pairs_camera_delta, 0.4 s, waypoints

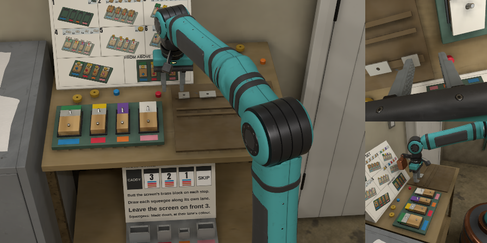R -28 -102 1775, -1 73 68, -100 3 -5, 40. Camera 1211, -1 -73 -69

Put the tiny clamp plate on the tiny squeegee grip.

position x=+32 y=+2 z=+18 rotation rx=+0.4 ry=+0.5 rz=-0.6
